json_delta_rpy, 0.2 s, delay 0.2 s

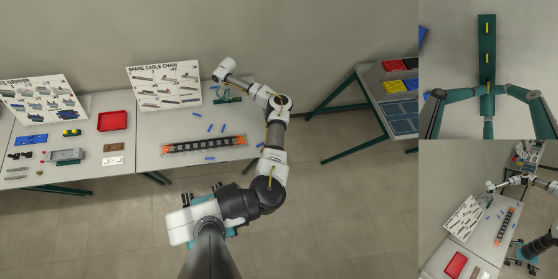R 683 -313 44, 0 0 -100, -77 63 0, 1, tips 0 -7 200, 5 4 200, -6 3 199. Base. Camera 36 -25 1096, 34 -10 -93, -28 -96 0

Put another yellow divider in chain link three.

{"arm": {"position": {"x": -35.4, "y": 40.4, "z": 3.7}, "rotation": {"roll": -0.2, "pitch": 0.0, "yaw": 0.0}, "grip": 0.00, "middle": {"middle_x": 1.0, "middle_y": -0.5, "middle_z": -0.3}}}
